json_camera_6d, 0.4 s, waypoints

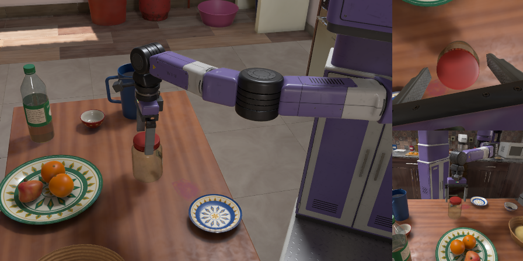R -151 24 1385, -10 83 56, -28 -56 78, 110. Camera 964, 3 -82 -58
{"arm": {"position": [-0.151, 0.024, 1.385], "rotation": [-0.953, 0.081, -0.291, -0.285, -0.558, 0.779], "gripper": 0.110}}

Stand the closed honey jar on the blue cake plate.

{"arm": {"position": [-0.159, 0.055, 1.408], "rotation": [-0.888, -0.374, -0.269, -0.003, -0.580, 0.814], "gripper": 0.110}}
